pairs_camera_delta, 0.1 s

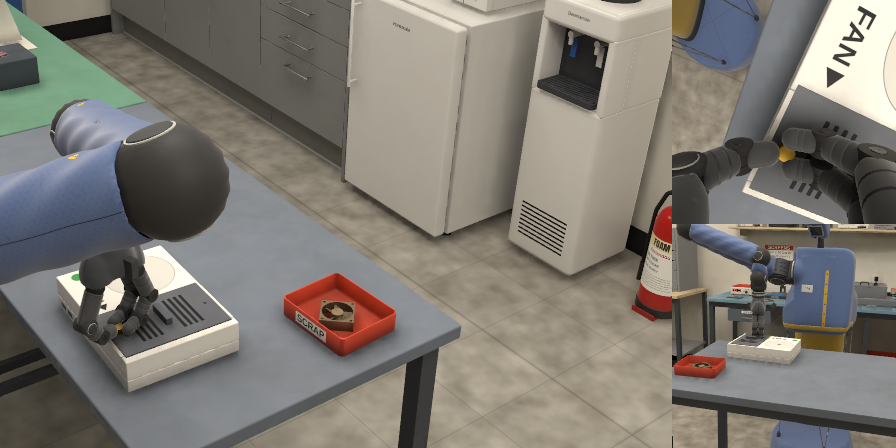R -347 172 1550, -4 86 50, 54 -40 74, 1, tips 0 -15 158, 15 7 159, -15 9 160. Camera 1020, 5 -86 -51

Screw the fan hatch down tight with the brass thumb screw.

position x=+0 y=-1 z=+0 rotation rx=-0.3 ry=+8.1 rz=+4.8 grip=-1 thumb thumb_x=+0 thumb_y=+12 thumb_z=-7 index index_x=+0 index_y=-8 index_z=-5 middle middle_x=+0 middle_y=-10 middle_z=-6
